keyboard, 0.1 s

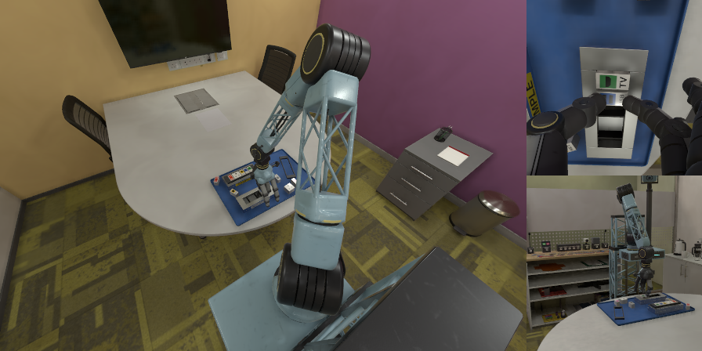R -4 833 650, 0 100 0, 53 0 -85, 21, tips 0 -23 175, 30 95 176, 0 21 178, -30 95 176. Camera 1656, 0 74 67, 100 0 0

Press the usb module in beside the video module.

> r2 x15 thumb 0 -13 5 index 0 12 -7 middle 0 21 9 ring 0 12 -7
